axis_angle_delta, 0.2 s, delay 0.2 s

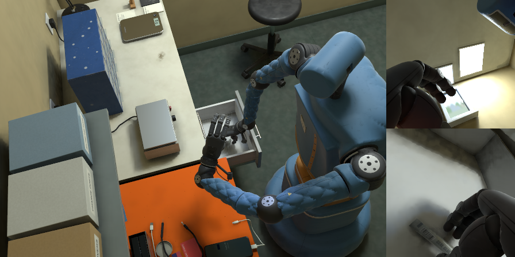R 371 -410 22, 0 0 -100, 87 -49 0, 32, tips 17 22 123, 26 71 125, 6 71 125, -13 41 65. L 459 -95 703, -54 -84 1, 8 -7 -99, 60, tips 17 -9 123, 27 -85 124, 6 -85 125, -16 -85 121. Camera 645 697 1946, -4 -54 -84, -97 23 -10

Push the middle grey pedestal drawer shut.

right position: 0.0 0.0 2.3; gripper: 3.2; thumb: 0.0 0.0 0.0; index: 0.0 0.0 0.0; middle: 0.0 0.0 0.0; ring: 0.0 -0.1 0.2
left position: 0.0 0.0 0.0; gripper: 6.0; thumb: 0.0 0.0 0.0; index: 0.0 0.0 0.0; middle: 0.0 0.0 0.0; ring: 0.0 -0.1 0.0
